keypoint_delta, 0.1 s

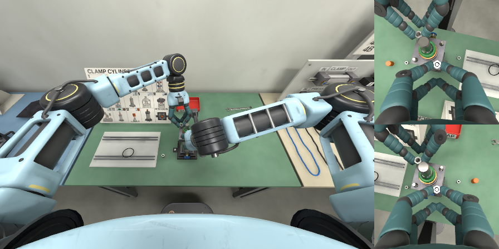R 26 433 236, -9 89 44, 98 0 20, 8, tips 19 -11 130, 19 12 130, -19 5 128, -19 -7 128. L -26 434 323, 9 89 -45, -98 -1 -20, 7, tips 18 12 130, 19 -11 131, -19 -5 129, -19 6 129. Base. Head 0 54. Camera 622, 0 81 58, 100 0 0

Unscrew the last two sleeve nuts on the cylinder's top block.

R519500508481500486462500493t500514494i500480490m500486492r500515493 L481499492538501507520501515t500487495i500520489m500515492r500485492 B500500500
